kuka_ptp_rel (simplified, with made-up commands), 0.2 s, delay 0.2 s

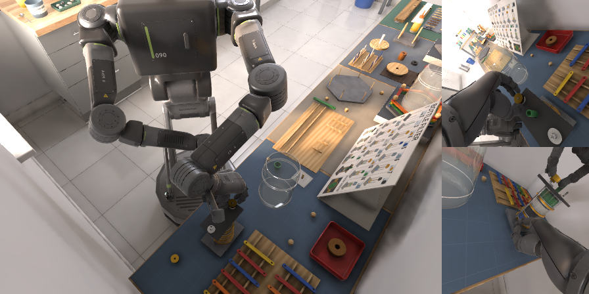R joints 67 -1 -116 84 -165 71 -71, 437 107 10, 20 3 -98, 97 14 20, 0, tips 32 78 95, 29 111 121, 6 40 64, -10 37 59, -22 37 54. L joints 87 9 -103 59 83 -112 162, 516 144 172, 0 0 -100, 39 -92 0, 25, tips 15 -26 124, 24 -67 125, 7 -66 125, -10 -40 66, -22 -39 59. Torso joints 377. Base. Camera 865 92 893, -61 4 -79, 9 100 -2

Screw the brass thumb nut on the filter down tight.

L: PTP_REL {A1 1.97, A2 1.97, A3 -3.03, A4 6.96, A5 -2.18, A6 3.54, A7 -5.05}
L: GRIP(5.6)
L: SET_thumb({thumb_x 0.8, thumb_y -6.2, thumb_z -1.8})
L: SET_index({index_x -0.9, index_y 1.6, index_z -0.9})
L: SET_middle({middle_x 0.0, middle_y 3.1, middle_z -2.0})
L: SET_ring({ring_x 0.0, ring_y 0.1, ring_z -1.7})
